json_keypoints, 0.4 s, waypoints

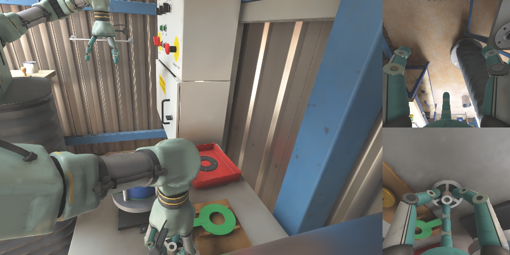R 378 -525 17, 0 0 -100, -23 97 0, 29, tips 0 -22 147, 19 11 147, -20 11 147. L 438 220 329, 0 0 -100, 21 -98 0, 142, tips 0 82 147, 71 -41 147, -71 -41 147. Base. Camera 235 -782 462, 51 74 -43, 84 -54 5
{"right": {"points": [377.5, -524.7, 137.2, 383.2, -548.5, 17.2, 371.9, -500.7, 17.2], "thumb": [0.0, -22.5, 146.8], "index": [19.4, 11.2, 146.8], "middle": [-19.7, 11.4, 146.6]}, "left": {"points": [438.6, 220.2, 449.2, 455.5, 141.0, 329.1, 421.4, 299.4, 329.2], "thumb": [0.0, 82.0, 146.6], "index": [71.1, -41.0, 146.5], "middle": [-71.1, -41.0, 146.5]}, "base": [0.0, 0.0, 0.000]}

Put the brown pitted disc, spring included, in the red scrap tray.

{"right": {"points": [376.5, -510.2, 229.3, 392.3, -529.2, 109.3, 360.9, -490.9, 109.3], "thumb": [0.0, -22.5, 147.0], "index": [19.7, 11.9, 147.0], "middle": [-20.0, 11.8, 147.0]}, "left": {"points": [438.5, 220.5, 449.2, 455.4, 141.1, 329.3, 421.3, 299.6, 329.1]}, "base": [0.1, 0.0, 0.000]}
